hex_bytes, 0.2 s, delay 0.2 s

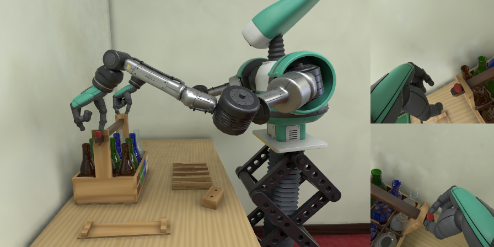R -284 189 1075, 2 99 -16, -100 1 -2, 5, tips 15 33 124, 16 60 125, 7 45 62, -10 43 56, -22 42 51. L -281 162 707, -1 98 18, 100 0 1, 25, tips 15 -19 124, 15 -75 126, 7 -44 74, -10 -40 66, -22 -40 59. Base. Camera 1238, 0 21 98, 100 1 0

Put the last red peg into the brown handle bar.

8018037F9800800800F2C7F676582E7EB88782D800800800800800800800800800800800800800800800BDA800800800800800800800800800800800800800800800800800800
